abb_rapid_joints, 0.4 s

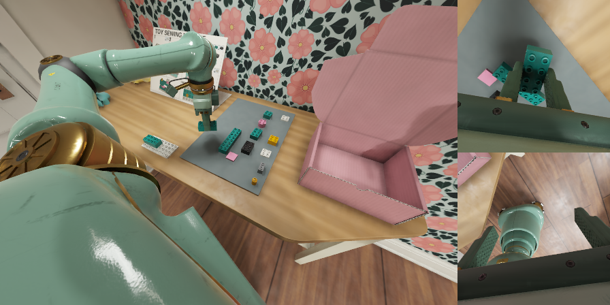R joints 133 49 -98 108 -108 122 -162, 457 -227 229, 0 0 -100, 0 -100 0, 110. L joints 118 91 -100 123 132 -117 35, 381 424 93, 1 0 -100, 60 80 0, 31. Torso joints 242. Base. Head 49 49. Camera 159 59 423, 43 50 -75, 75 -66 0
T_ROB_R: MoveAbsJ [133.0,49.1,-97.7,108.4,-108.0,122.2,-162.4], vmax, fine, tool0;
T_ROB_R: g_MoveTo 110.0;
T_ROB_L: MoveAbsJ [118.5,90.5,-100.0,122.9,132.2,-116.6,34.5], vmax, fine, tool0;
T_ROB_L: g_MoveTo 30.6;
Set_torso [242.3];
Set_base [0.0,0.0,0.0];
Set_head [48.7,48.8];

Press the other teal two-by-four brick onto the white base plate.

T_ROB_R: MoveAbsJ [133.2,49.1,-98.0,108.5,-107.8,122.0,-162.3], vmax, fine, tool0;
T_ROB_L: MoveAbsJ [123.4,109.7,-100.4,130.7,136.5,-127.6,13.0], vmax, fine, tool0;
T_ROB_L: g_MoveTo 19.8;
Set_base [0.0,-0.1,0.0];
